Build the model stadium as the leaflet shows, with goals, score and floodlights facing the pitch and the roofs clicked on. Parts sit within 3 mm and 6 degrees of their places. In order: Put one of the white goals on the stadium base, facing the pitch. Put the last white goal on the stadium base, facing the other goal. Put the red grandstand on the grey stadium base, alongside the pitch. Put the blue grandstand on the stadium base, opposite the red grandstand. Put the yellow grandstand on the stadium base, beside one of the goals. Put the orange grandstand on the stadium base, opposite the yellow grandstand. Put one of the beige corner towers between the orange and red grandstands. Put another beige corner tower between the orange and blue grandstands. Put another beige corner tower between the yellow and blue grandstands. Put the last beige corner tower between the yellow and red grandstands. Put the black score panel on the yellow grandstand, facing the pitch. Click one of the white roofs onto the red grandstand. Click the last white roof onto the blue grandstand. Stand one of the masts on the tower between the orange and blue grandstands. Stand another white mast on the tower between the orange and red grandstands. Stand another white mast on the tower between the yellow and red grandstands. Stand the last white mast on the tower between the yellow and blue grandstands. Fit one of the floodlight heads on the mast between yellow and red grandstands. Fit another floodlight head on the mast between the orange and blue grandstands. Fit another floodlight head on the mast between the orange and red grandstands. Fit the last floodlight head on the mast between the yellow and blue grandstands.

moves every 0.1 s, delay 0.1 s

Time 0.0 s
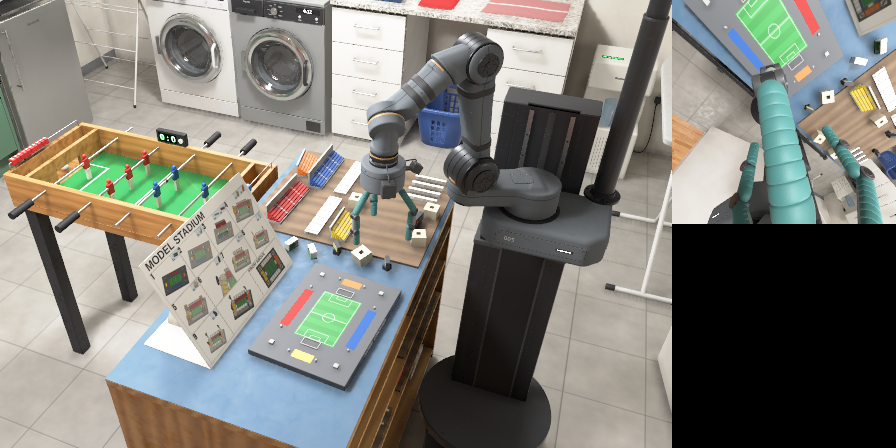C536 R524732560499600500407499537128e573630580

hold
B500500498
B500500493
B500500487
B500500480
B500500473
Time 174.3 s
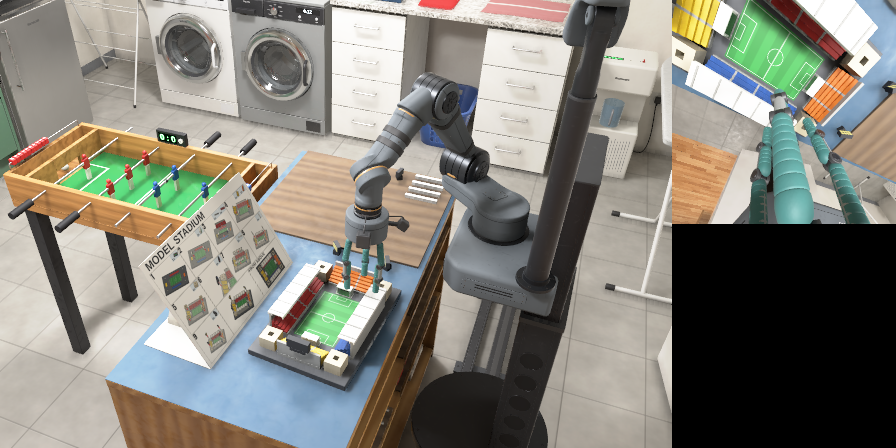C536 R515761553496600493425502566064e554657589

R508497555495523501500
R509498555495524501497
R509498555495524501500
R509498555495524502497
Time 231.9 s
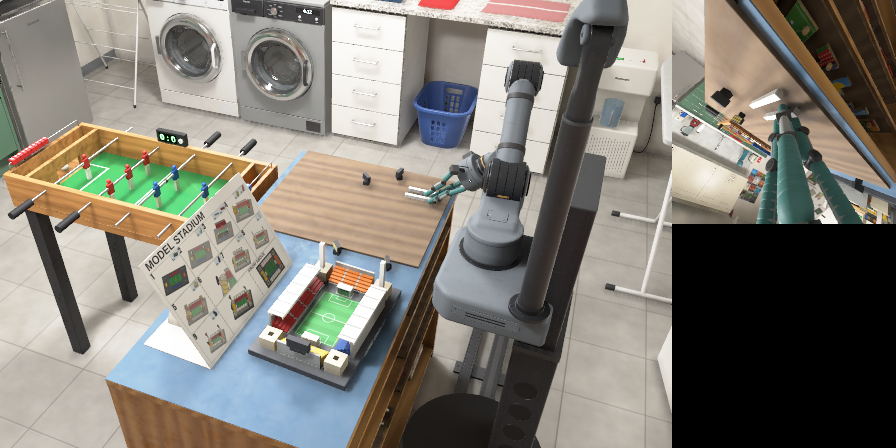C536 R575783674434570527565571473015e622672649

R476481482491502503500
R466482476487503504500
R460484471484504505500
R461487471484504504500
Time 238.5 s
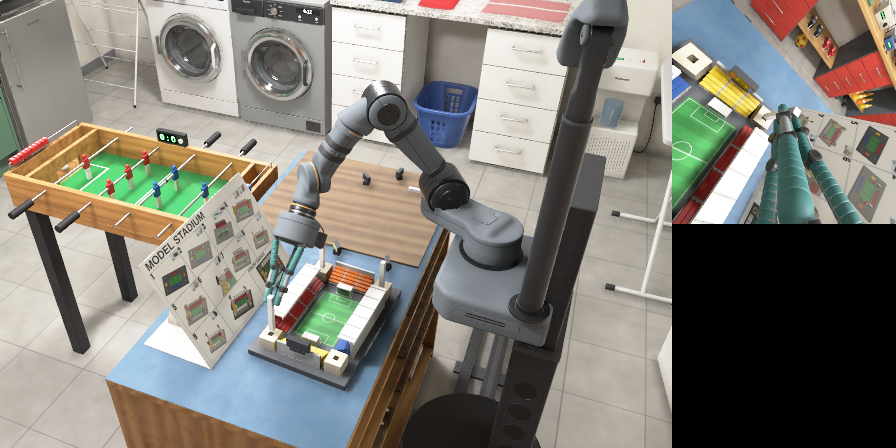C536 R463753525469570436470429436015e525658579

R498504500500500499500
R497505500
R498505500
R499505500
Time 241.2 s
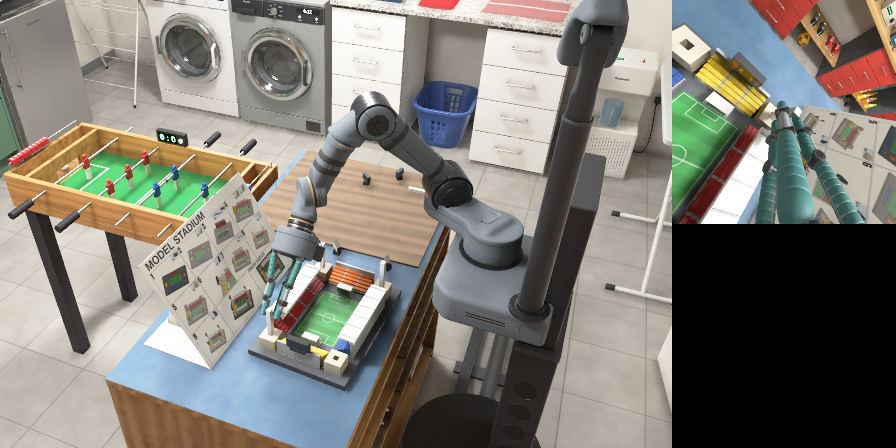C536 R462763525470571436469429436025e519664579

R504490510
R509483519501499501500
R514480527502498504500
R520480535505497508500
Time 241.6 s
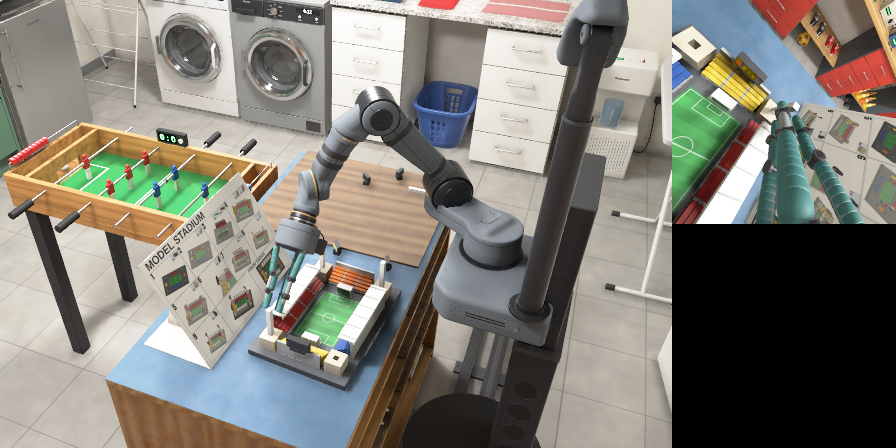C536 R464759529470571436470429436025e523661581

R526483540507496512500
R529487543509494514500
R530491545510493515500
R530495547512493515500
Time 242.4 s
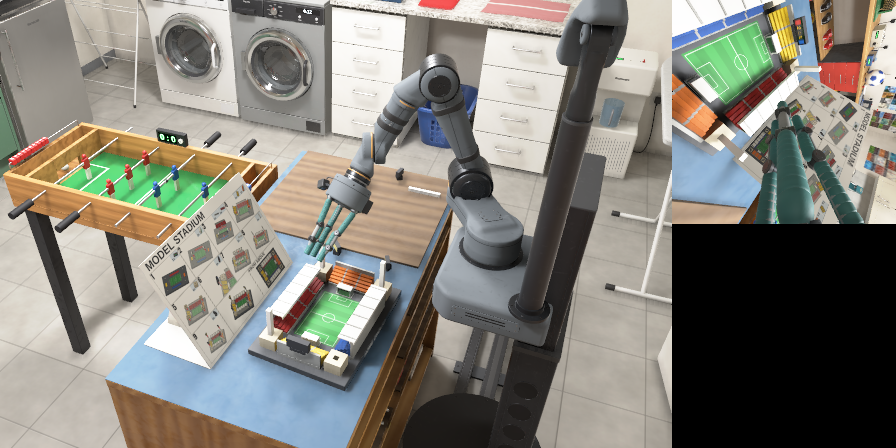C536 R487750566450571451506446416025e560650599

R532501546515493512500e542501511
R532502545515493511500e539501509
R533503546515493510500
R533504547515493509500
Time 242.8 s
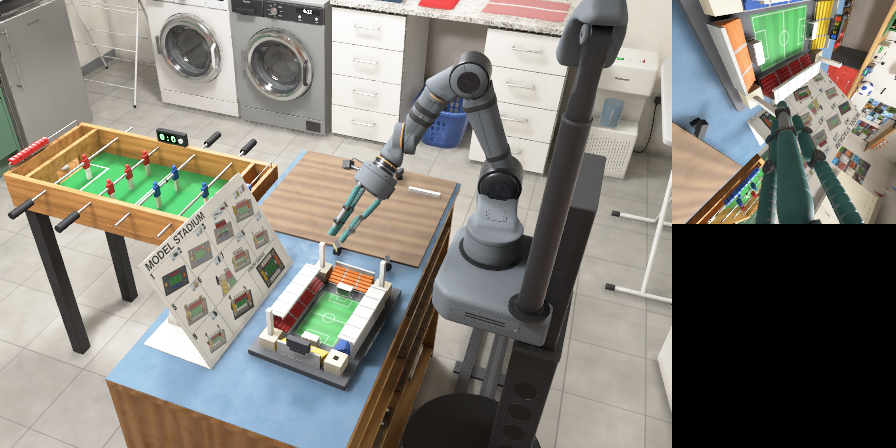C536 R502750586441571461523469408025e578650604

R532504546516493508500
R533505545517493507500
R534505545517494507500
R534506546517494506500
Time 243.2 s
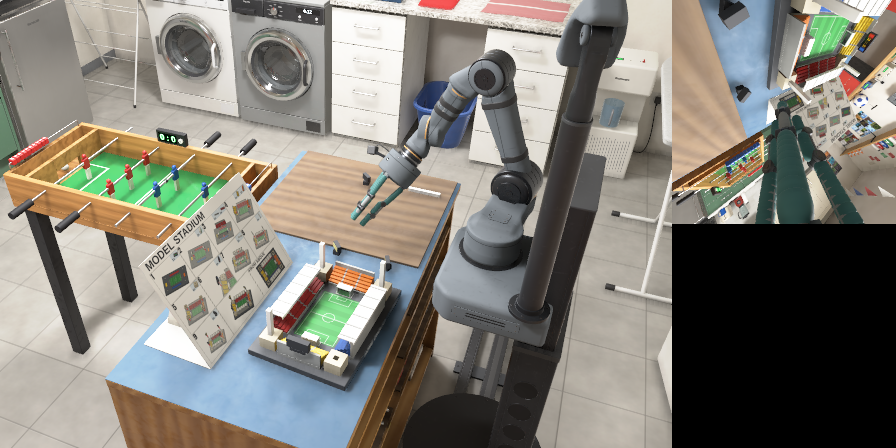C536 R516751605436571471536495407025e591650607

R534507545517493505500
R533508545517493505500e518503515
R533508545518494504500e515503517
R534509545518494503500e515503518
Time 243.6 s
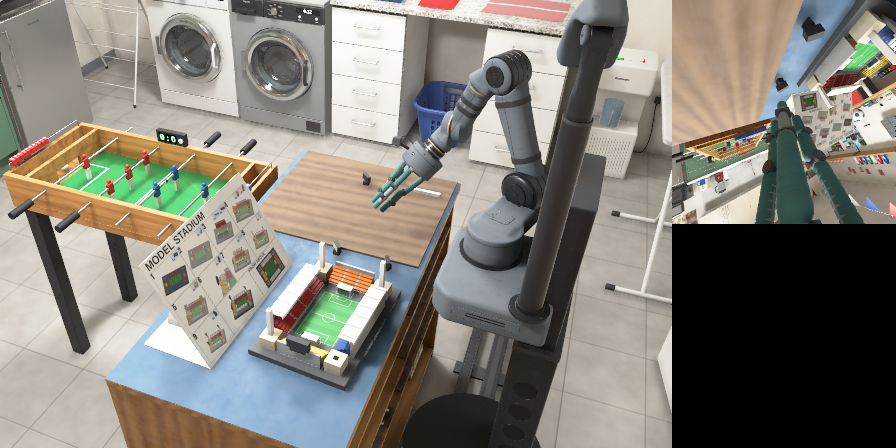C536 R531754625432571483544521413025e600652612

R534509544518494502500e516504517
R535510544519494502500e516504519
R535511544520494501500e515506521
R534512545520495499500e514507521
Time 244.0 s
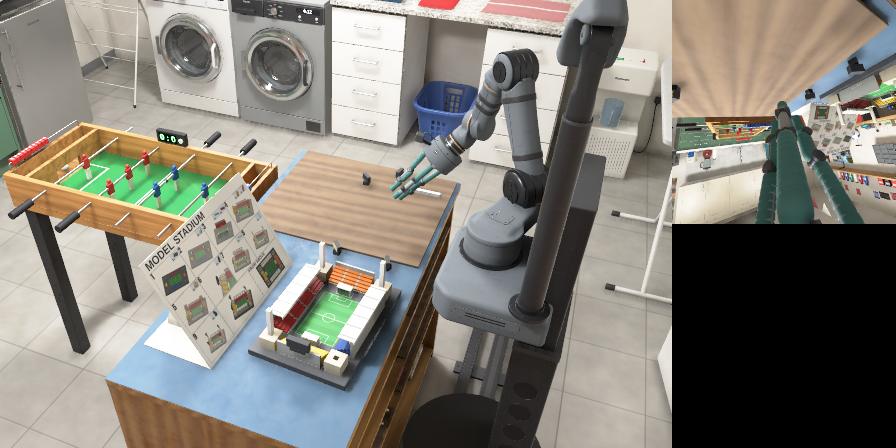C536 R546758644429571495550545426025e607654621

R534512545519495498500e515508521
R534513544519495498500e515510523
R534515543520495497500e515511522
R534517542519495496500e515513522
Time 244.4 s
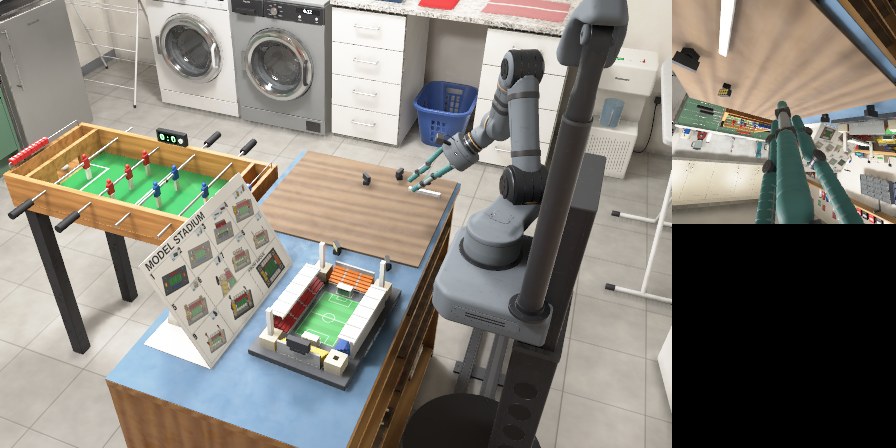C536 R562763663430571509556563446025e614658631

R533519541518495495500e514515524
R527520535515496495500e512516521
R521520527512498495500e509515517
R513516515508499496500
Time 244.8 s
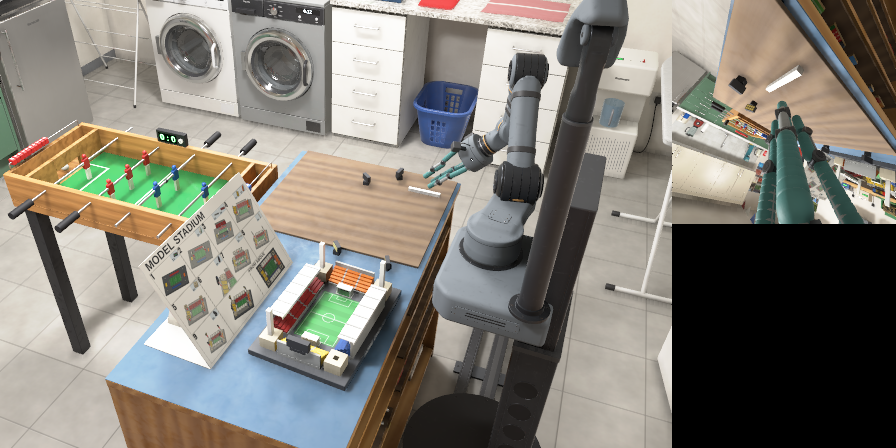C536 R575770678432570521562570466025e621665641

R505510507
hold
R499501501
hold
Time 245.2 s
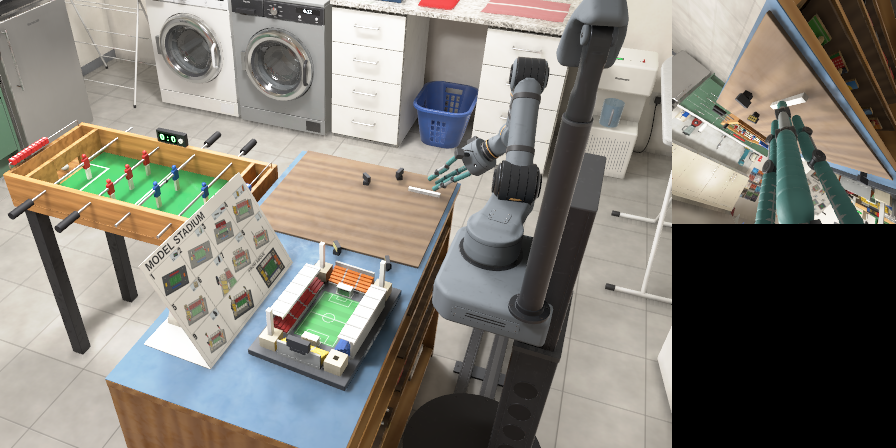C536 R579776683434571526566571474025e623668644

hold
hold
R500503500
R500505500
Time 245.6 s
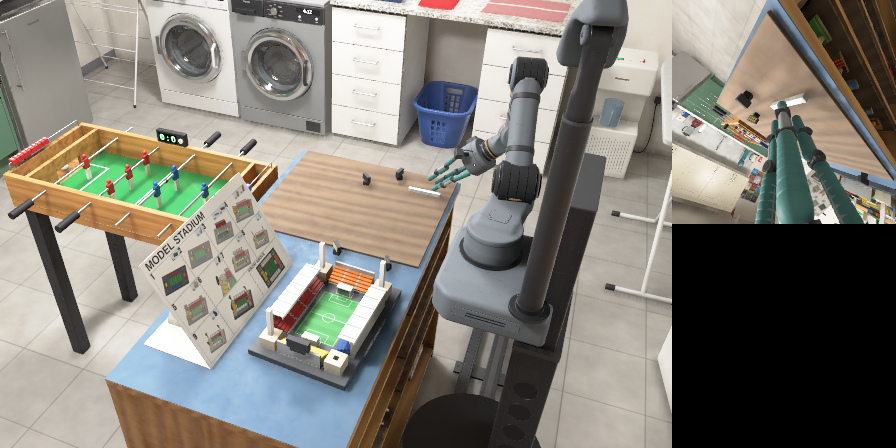C536 R579776684435571526566570473025e623668644

R500509500
R500512500
R500514500501501500500
R500512500
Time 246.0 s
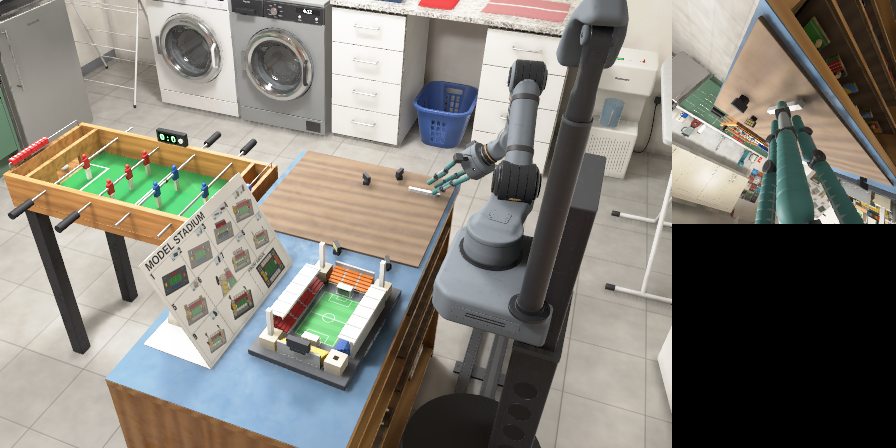C536 R579780684434571526566571474025e623671647

R500509500
R500506500
hold
hold
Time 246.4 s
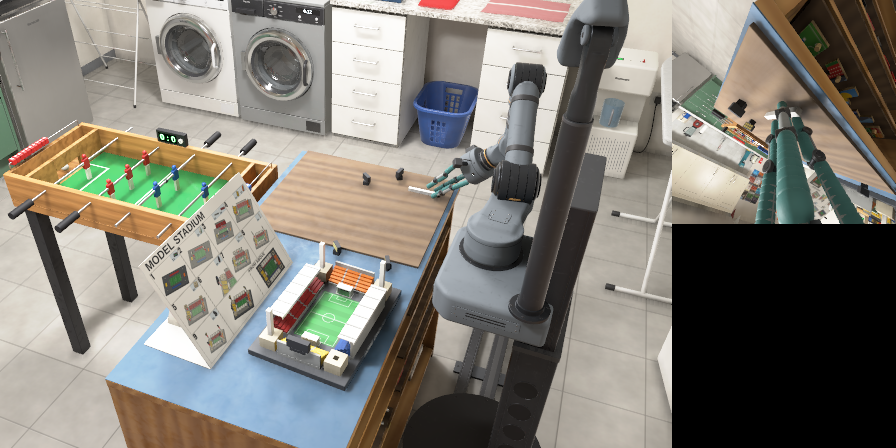C536 R579783684434570527565571474024e624674649

R500503500499500499485
hold
hold
hold
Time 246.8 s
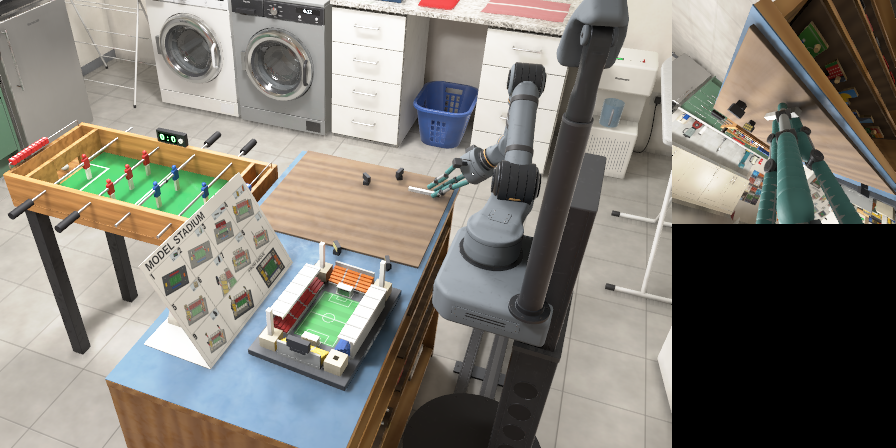C536 R579784684435571527566571473016e624674649

hold
hold
hold
hold
hold
hold
hold
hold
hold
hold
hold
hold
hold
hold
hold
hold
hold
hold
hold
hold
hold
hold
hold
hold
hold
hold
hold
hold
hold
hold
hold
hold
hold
R500501500
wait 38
R499496498499499500500
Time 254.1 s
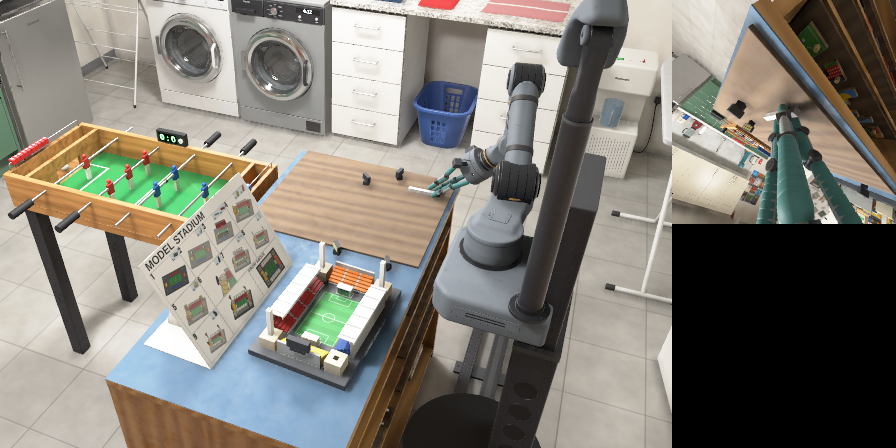C536 R579784684435571527566571473015e624674649

R497490494498499500500
R490483484495498500500
R483480473492497501500
R477481462488495500500
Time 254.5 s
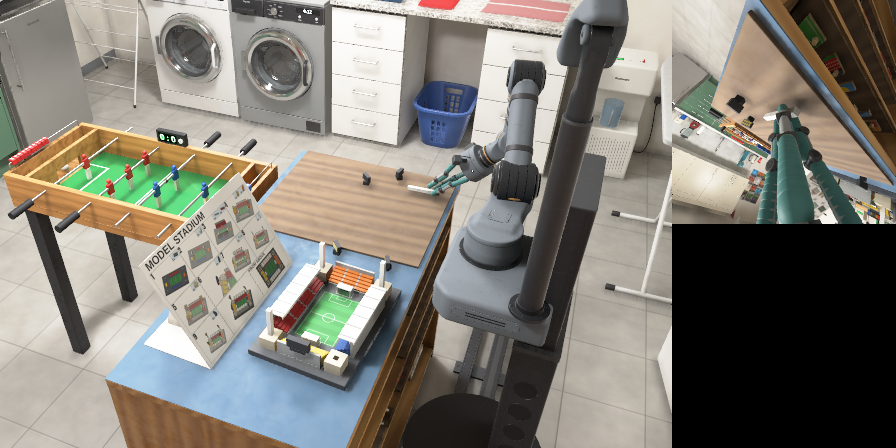C536 R577780680435572524566570472015e622670646

R473483455485494500500
R471486451484494499500
R471487450483494498500
R471487449483494497500
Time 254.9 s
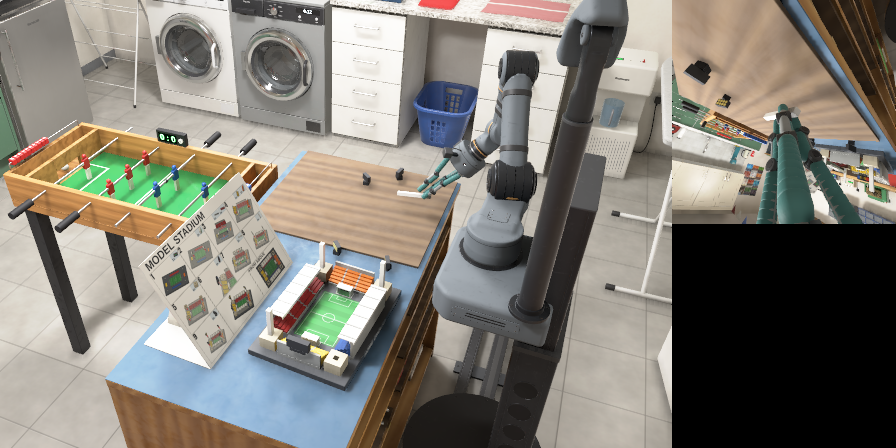C536 R567772663434575505569563463015e613661639

R472487449483494495500
R472488449484494494500
R473488449484494493500
R473488449485494492500
